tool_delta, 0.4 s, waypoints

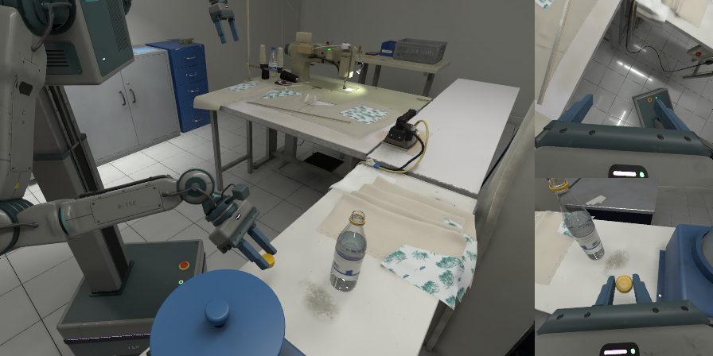R 4 476 424, 69 67 -30, -39 0 -92, 31. L -146 166 1264, 28 95 -15, -30 -6 -95, 110. Camera 594, 1 55 84, 100 -1 0

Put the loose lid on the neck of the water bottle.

R564495453501499501469 L500501499500500500500
